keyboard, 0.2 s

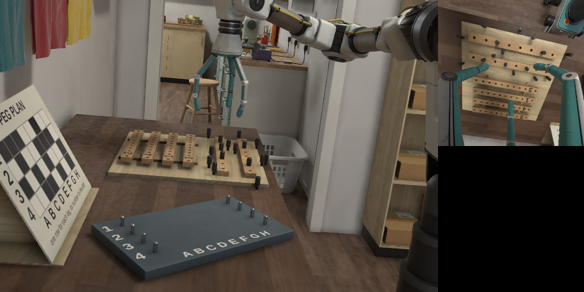R 36 298 1452, 0 100 0, -29 0 -96, 118, tips 0 -65 200, 57 33 200, -57 33 200. Base. Camera 453, 2 27 96, 100 -9 0

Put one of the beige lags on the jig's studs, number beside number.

> a9 f4 e4 x19 thumb 0 7 0 index -7 -4 0 middle 6 -3 0
